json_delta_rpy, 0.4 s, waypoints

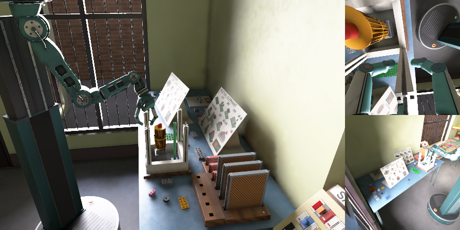R 378 309 969, -1 1 -100, -100 3 1, 39, tips 0 -27 152, 27 15 152, -23 13 152. Base. Camera 1053 -596 1565, -44 78 -44, 87 49 -1

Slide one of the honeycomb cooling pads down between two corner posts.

{"arm": {"position": {"x": -0.8, "y": 0.6, "z": 101.4}, "rotation": {"roll": -0.1, "pitch": 0.1, "yaw": 0.1}, "grip": 0.29, "thumb": {"thumb_x": 0.0, "thumb_y": -2.2, "thumb_z": 0.6}, "index": {"index_x": 0.1, "index_y": 0.1, "index_z": 0.7}, "middle": {"middle_x": -2.9, "middle_y": 2.1, "middle_z": 1.0}}, "base": {"forward": 0.3, "left": 0.0, "turn_left": 0.0}}
